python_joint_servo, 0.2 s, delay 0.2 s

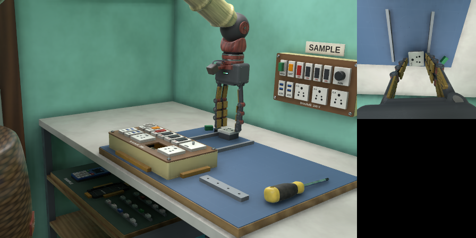R joints -22 47 20 54 0 59 -5, 741 295 68, 0 0 -100, -47 88 0, 55. Torso joints 218. Camera 304 -818 380, 24 94 -25, 97 -24 2
arm.servo_j([-0.392, 0.825, 0.348, 0.940, 0.000, 1.022, -0.094])
arm.gripper.move(0.055)
torso.move(0.218)

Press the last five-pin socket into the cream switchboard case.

arm.servo_j([-0.393, 0.834, 0.351, 0.937, 0.000, 1.014, -0.094])
arm.gripper.move(0.038)
